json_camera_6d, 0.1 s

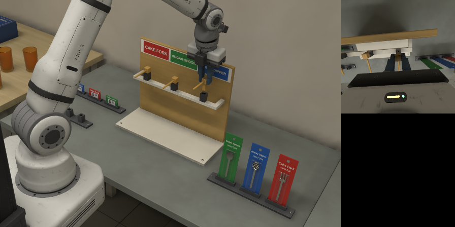R 111 -110 1387, 2 76 65, 83 35 -44, 17. Camera 933, 5 -83 -55
{"arm": {"position": [0.111, -0.110, 1.387], "rotation": [0.561, -0.549, 0.620, 0.828, 0.351, -0.438], "gripper": 0.017}}

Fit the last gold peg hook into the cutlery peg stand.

{"arm": {"position": [0.111, -0.107, 1.389], "rotation": [0.559, -0.546, 0.623, 0.828, 0.341, -0.444], "gripper": 0.000}}
